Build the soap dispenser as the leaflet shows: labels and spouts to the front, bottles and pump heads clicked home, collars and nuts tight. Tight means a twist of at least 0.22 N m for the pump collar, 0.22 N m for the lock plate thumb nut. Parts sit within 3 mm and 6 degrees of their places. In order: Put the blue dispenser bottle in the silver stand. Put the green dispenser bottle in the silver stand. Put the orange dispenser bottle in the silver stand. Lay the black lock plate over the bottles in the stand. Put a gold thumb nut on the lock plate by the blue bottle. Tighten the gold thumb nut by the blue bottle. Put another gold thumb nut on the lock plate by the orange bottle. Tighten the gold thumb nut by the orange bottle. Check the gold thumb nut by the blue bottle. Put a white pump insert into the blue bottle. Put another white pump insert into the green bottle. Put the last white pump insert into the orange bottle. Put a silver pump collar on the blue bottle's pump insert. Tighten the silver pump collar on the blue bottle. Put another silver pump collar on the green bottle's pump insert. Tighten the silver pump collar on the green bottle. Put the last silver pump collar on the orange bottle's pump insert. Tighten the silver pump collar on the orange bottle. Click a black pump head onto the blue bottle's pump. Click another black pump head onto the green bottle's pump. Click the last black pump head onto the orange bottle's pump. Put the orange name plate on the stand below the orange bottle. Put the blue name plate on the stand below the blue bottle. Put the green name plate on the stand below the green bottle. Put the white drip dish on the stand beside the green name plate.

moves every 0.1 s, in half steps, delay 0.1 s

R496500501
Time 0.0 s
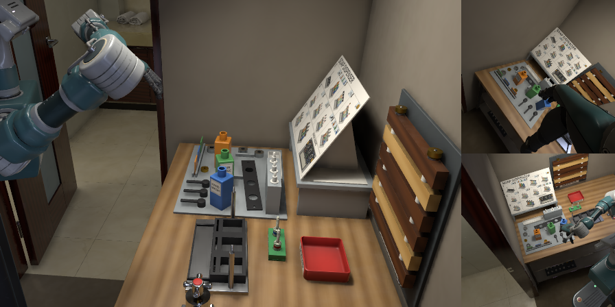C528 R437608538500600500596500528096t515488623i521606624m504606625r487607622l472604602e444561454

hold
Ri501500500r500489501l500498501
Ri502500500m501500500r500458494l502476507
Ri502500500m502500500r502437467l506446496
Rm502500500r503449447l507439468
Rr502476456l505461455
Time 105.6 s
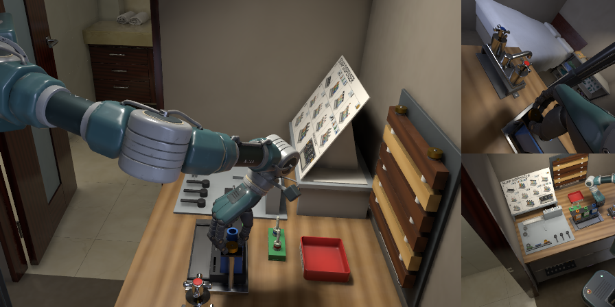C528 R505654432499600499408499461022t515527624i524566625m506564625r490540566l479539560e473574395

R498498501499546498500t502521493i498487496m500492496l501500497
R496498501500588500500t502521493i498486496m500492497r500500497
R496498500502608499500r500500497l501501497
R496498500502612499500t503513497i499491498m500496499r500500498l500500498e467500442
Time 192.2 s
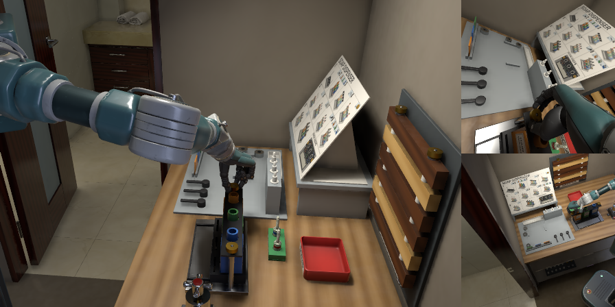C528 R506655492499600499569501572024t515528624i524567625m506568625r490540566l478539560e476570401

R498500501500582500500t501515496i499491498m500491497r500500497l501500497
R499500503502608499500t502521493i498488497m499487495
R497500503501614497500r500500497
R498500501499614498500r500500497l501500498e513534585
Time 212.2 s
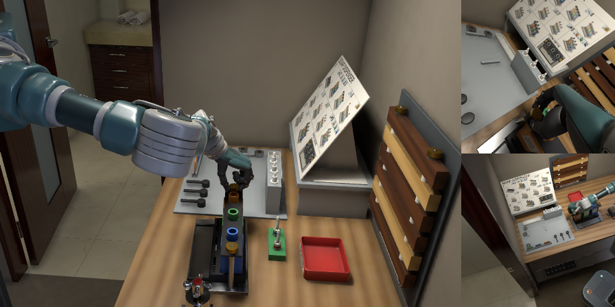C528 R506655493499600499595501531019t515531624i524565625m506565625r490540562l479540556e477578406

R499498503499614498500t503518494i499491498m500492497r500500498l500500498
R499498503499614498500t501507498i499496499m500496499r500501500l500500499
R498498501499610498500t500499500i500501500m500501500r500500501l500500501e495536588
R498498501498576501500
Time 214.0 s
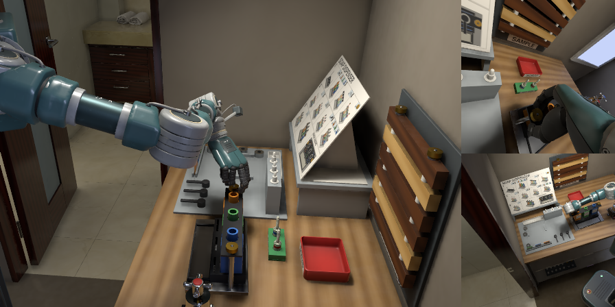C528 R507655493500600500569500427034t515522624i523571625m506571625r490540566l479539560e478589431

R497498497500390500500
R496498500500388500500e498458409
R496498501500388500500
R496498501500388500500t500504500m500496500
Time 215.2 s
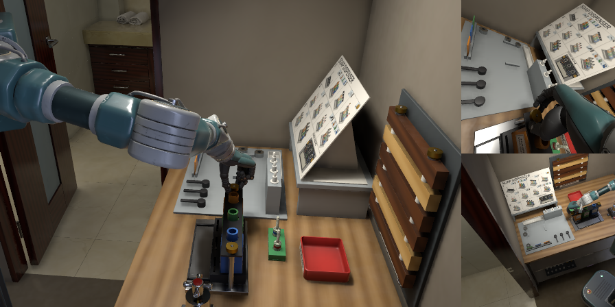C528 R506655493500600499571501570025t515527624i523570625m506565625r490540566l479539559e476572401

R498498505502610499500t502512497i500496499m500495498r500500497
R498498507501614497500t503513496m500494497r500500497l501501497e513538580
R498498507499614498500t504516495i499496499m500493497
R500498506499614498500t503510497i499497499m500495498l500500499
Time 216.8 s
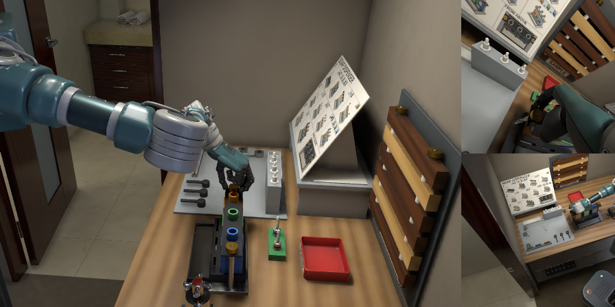C528 R507655493500600499600501504030t513525624i523569624m506570625r491540563l479539557e477580410

R497498499501390502500i500493501m500496501e486460428
R496498501503402501500i500497500e494448455
R499498503504442499500t500505500i500495500m500495500
Rt500505499i500498499m500497499
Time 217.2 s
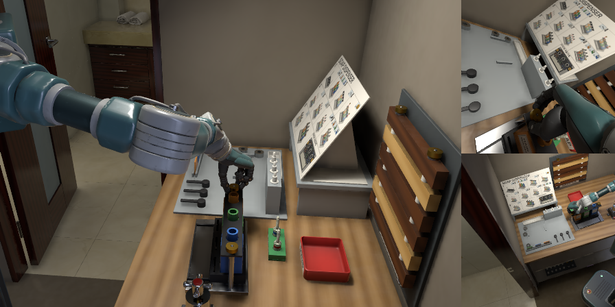C528 R506655493500600499571501571023t516527625i523565625m506566626r490540566l479539560e476572401

R500500500t501514496i499494499m500494498r500501498l500500498
R500500500501510502500t501523492i499491497m499491496r500500497l501500497
R498500501500550500500t501523492i499491497m499491496
R499500503500592500500i499490497m499489496r500500497l501501497
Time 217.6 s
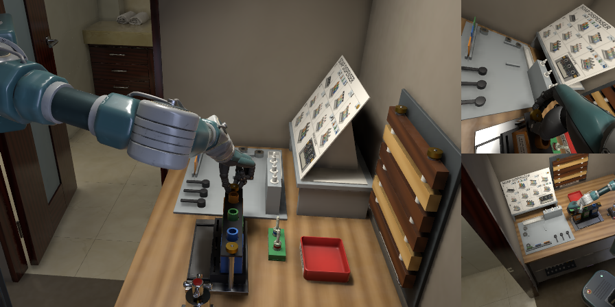C528 R506655493499600499573501568019t516530624i523562625m506564625r490540564l479539558e476574401

R501500502500612500500t502522493r500500497
R501498502499614498500l500500498e513536580
R498500501497614499500r500500497l500500498
R498500501497614499500t502516495i499494498m500492497r500500498
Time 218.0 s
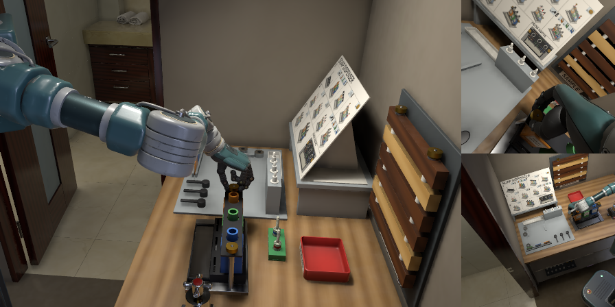C528 R507655493500600500600500494018t515530624i524562625m506564625r490540561l479540555e478583417

R498500501498612501500t501505499i500498499m500498499r500500501l500501500e499536592
R496500501498602501500t500499500i500501500m500501500l500500501
R494500502497562499500t500499500i500502500m500501500
Rt501498500i500502500m500501500l501500501
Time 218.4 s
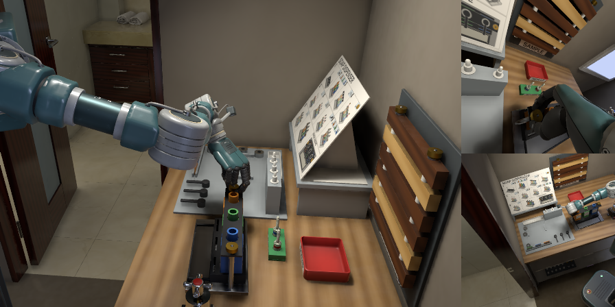C528 R507655493500600500572500430020t514529624i524562625m506566625r490540561l478540554e478588430

R494500500500502500500t501497500i500502500m500501500
R496498500500490500500t500494500i500506500m500505500r500500501l501500501
R496500501500448500500t500495500i499507500m500506499r500500502l500499502
R498500501500408500500l500499503e508468431
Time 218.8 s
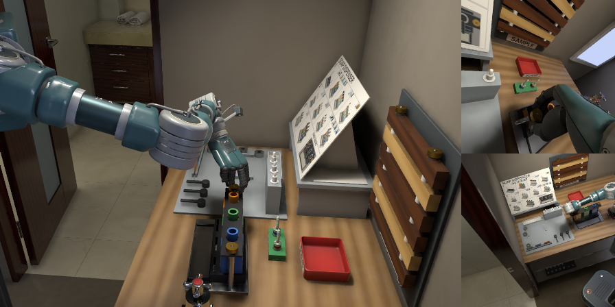C528 R507655493500600499567499426027t515525624i524566625m506568625r490540561l479540555e477589432

R497498499500392500500r500500502
R497498499501388502500m500499501r500500502e498462409
R498498501501386502500r500500502l500500502
R498498501500388500500t500504500i501498501r500500502e487462415
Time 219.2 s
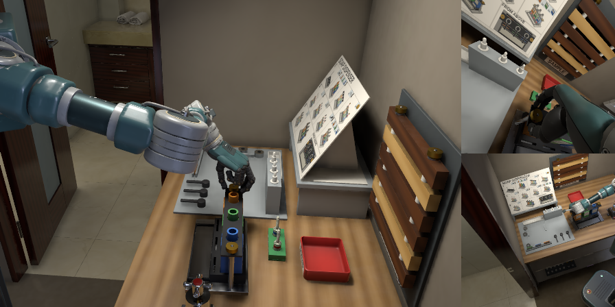C528 R507655493500600499600500491035t515522624i523572625m506573625r490540564l479539558e478582415

R496500501502390499500t500505500i501492500m500495500
R496500501503398501500t500505500i500490500m500495500e492456456
R498498501503438501500t500504500i500494500m500495500
R502500499502478499500t499504500i500497500m500495500
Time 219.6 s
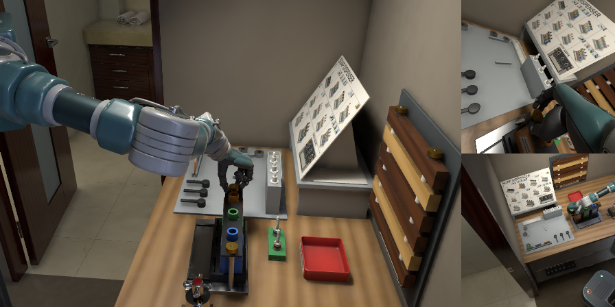C528 R506655493499600498575501566025t516527624i524565625m506567625r490540566l478539560e476574401

R500500500t500502500m500499500
Rt500510497i499495498m500496498r500501498l501500498
R498500501500508500500t501518494i498492497m500493496r500500497
R498500501500548500500t501522493i498490497m500491496l501500497e498532507
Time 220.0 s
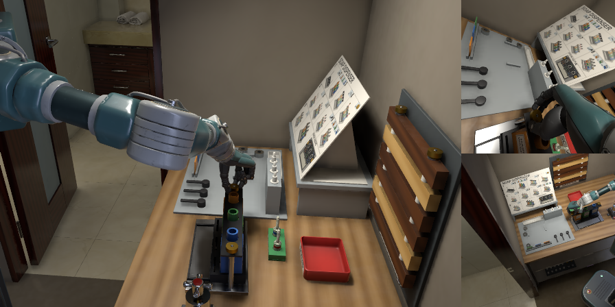C528 R506655493499600499569501572020t516528624i524562625m506564625r490540565l479539559e475572400

R499500503500590500500t501517495i499492498m500493497r500500497
R499500503499610498500t501515496r500500497l501500497
R499500503499612498500t502517494i499491497m499491497r500500497
R498500501499612498500t503520493i498491497m499490496r500500497l500500498e510538588
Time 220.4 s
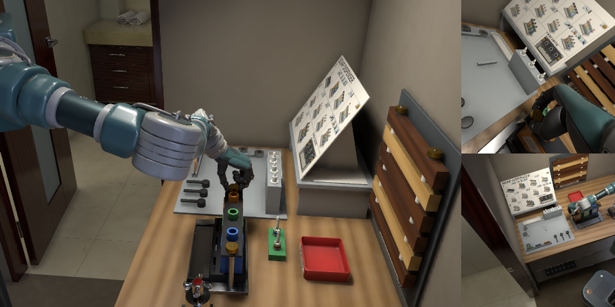C528 R506655493499600500599501517019t514529624i524561625m507565625r490540561l479539556e477583411

R498500501499614498500t503516495i498493498m499492497e509526597
R496498501497614499500t501505499i499498499m500497499r500500501e505520597
R496498501498604501500t500499500i500501500m501501500l500500501
R494498502498566501500t500498500i500501500m501501500
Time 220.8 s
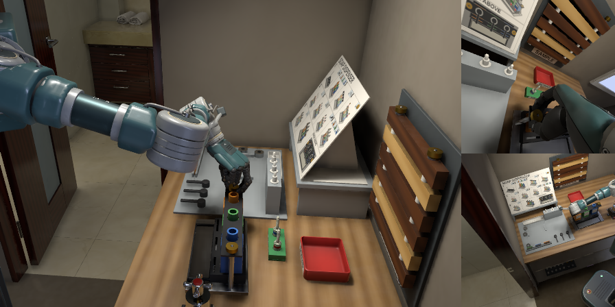C528 R507655493500600500578500438020t514529624i524562625m506565625r491540560l479539554e478588430

Rt500498500i500502500m500502500
Rt500497500i500502500m500501499
R496500501500492500500t500495500i500507500m500504499r500500501l501500501
R496500501500452500500t501496500i500508500m500505500r500500502l500500502
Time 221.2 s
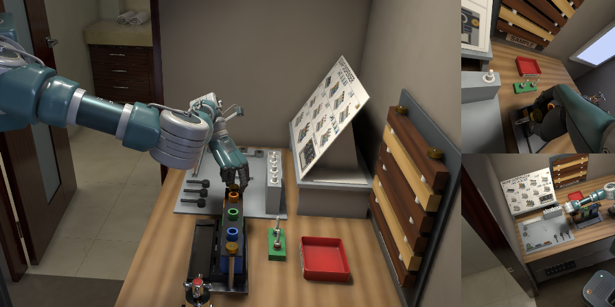C528 R507655493500600499565500424026t514526624i524565625m507568625r491540561l479539555e477590432

R498500501500410500500i500508500r500501503e509466433
R497500499500392500500m500500501r499501503l500500502
R497500499500388500500r500500502l500500502
R498498501501388502500i500499500r500500502e491466407
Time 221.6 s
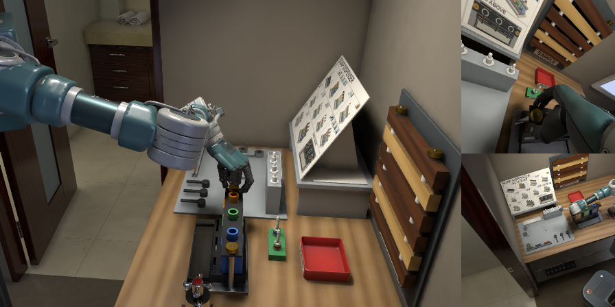C528 R507655493500600499595500468035t515523624i524573625m507572625r490540564l479539557e478584421

R498498501501388502500t500502500i500498500m500498500l500500502
R496500501503390501500t500508500i500492500m500495500e486462428
R496500501503396501500t500509500i500489500e492450452
R498498501502432499500t500503500i500495500m500496500
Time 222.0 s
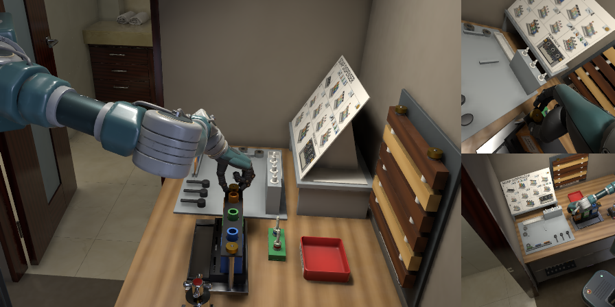C528 R506655493499600498582502557026t515527624i524569625m507567625r490540566l478539560e476574401

R501500502502474499500t500497500i499495500m500501500
Rt500506498i499498499m500497499l501500499
R498500501502506499500t501515496i499494498m499494498r500500497l501500497
R497500499500542500500t502523493i499492497m499490496
